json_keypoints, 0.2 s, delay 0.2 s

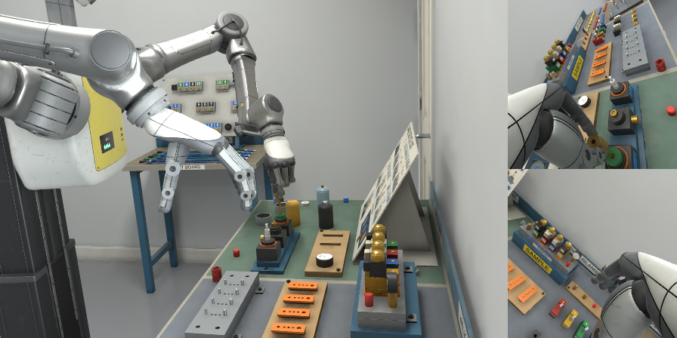R 422 -448 306, 0 0 -100, 100 0 0, 104, tips 9 -10 133, 25 112 135, 7 113 135, -11 113 131. L 502 140 136, 0 0 -100, -34 94 0, 6, tips 16 -37 134, 17 -68 135, 7 -49 67, -11 -46 60. Base. Camera 570 -1200 535, -9 97 -24, 99 8 -8
{"right": {"points": [422.5, -448.1, 426.4, 360.4, -448.2, 306.5, 484.1, -448.2, 306.2], "thumb": [8.8, -10.0, 133.1], "index": [24.9, 112.3, 134.9], "middle": [6.5, 112.7, 135.3], "ring": [-11.4, 113.1, 131.3]}, "left": {"points": [501.1, 140.3, 256.3, 497.2, 152.3, 136.2, 505.9, 128.2, 136.3], "thumb": [16.2, -36.7, 134.3], "index": [16.9, -68.3, 135.1], "middle": [7.3, -48.7, 67.5], "ring": [-10.7, -46.2, 60.2]}, "base": [0.0, 0.0, 0.000]}

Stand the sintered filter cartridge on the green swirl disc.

{"right": {"points": [422.6, -448.4, 426.2, 360.5, -448.5, 306.3, 484.2, -448.5, 306.1]}, "left": {"points": [502.2, 145.1, 253.6, 498.3, 152.9, 133.5, 505.1, 134.1, 133.7], "thumb": [16.2, -47.6, 131.2], "index": [18.4, -57.4, 132.1], "middle": [7.2, -48.5, 67.7], "ring": [-10.7, -45.9, 60.5]}, "base": [-0.1, -0.1, 0.000]}
